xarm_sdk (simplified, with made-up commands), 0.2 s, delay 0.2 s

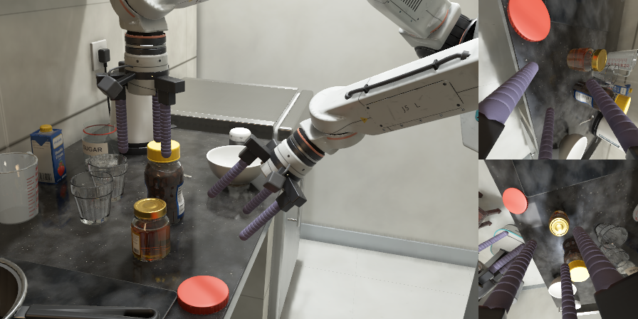R 788 -247 215, 0 0 -100, 98 -19 0, 70. L 662 -162 98, 54 -37 -75, 63 -42 66, 91. Camera 1054 499 506, -48 -80 -37, -87 50 4
right.set_servo_cartesian([788.1, -246.8, 215.0, -180.0, 0.1, 78.8])
right.set_gripper_position(513)
left.set_servo_cartesian([661.9, -161.9, 97.8, 139.0, 0.2, 56.2])
left.set_gripper_position(667)

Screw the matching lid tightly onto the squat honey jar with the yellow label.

finish()
